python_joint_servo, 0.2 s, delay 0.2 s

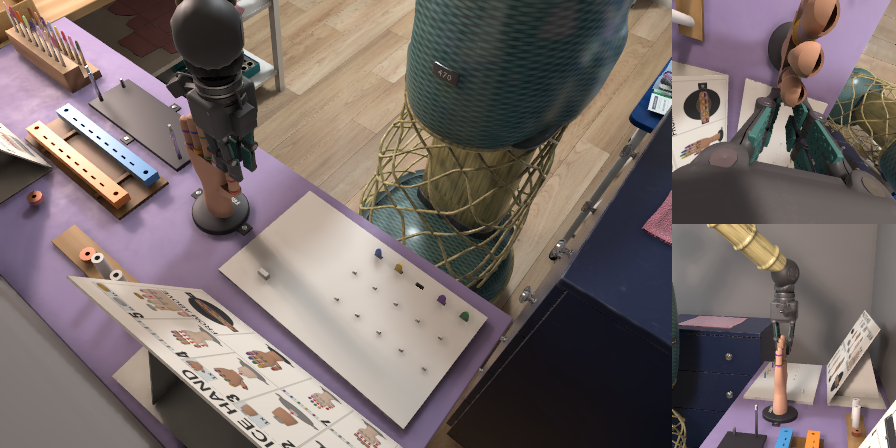R joints 148 21 33 114 -41 -55 136, 646 -98 1017, 0 1 -100, -100 -4 0, 17. Torso joints 551. Camera 952 375 1628, -44 -37 -82, -67 74 2
arm.servo_j([2.584, 0.369, 0.583, 1.988, -0.723, -0.960, 2.374])
arm.gripper.move(0.017)
torso.move(0.551)

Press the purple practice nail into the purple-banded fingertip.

arm.servo_j([2.595, 0.375, 0.592, 1.981, -0.717, -0.984, 2.370])
arm.gripper.move(0.018)
